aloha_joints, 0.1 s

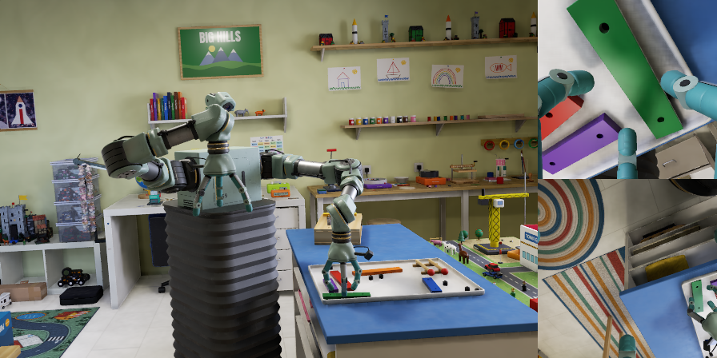R joints 111 51 -84 106 -122 136 97, 443 -276 331, 0 0 -100, 0 100 0, 142, tips 0 -82 147, 71 41 147, -71 41 147. L joints 88 18 -109 79 -112 83 -6, 554 85 33, 0 0 -100, 73 -68 0, 62, tips 0 39 147, 34 -20 147, -34 -20 147. Torso joints 364. Base. Camera 1598 -1043 557, -77 63 -11, 63 77 -5
[1.535, 0.309, -1.907, 1.376, -1.956, 1.446, -0.102, 0.44, 0.000, 0.039, 0.147, 0.034, -0.020, 0.147, -0.034, -0.020, 0.147, 1.929, 0.898, -1.471, 1.849, -2.134, 2.375, 1.691, 1.00, 0.000, -0.082, 0.147, 0.071, 0.041, 0.147, -0.071, 0.041, 0.147, 0.364, 0.000, 0.000, 0.000]

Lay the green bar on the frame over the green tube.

[1.513, 0.305, -1.911, 1.359, -1.964, 1.428, -0.101, 0.44, 0.000, 0.039, 0.147, 0.034, -0.020, 0.147, -0.034, -0.020, 0.147, 1.929, 0.898, -1.471, 1.849, -2.134, 2.375, 1.691, 1.00, 0.000, -0.082, 0.147, 0.071, 0.041, 0.147, -0.071, 0.041, 0.147, 0.364, 0.000, 0.000, 0.000]
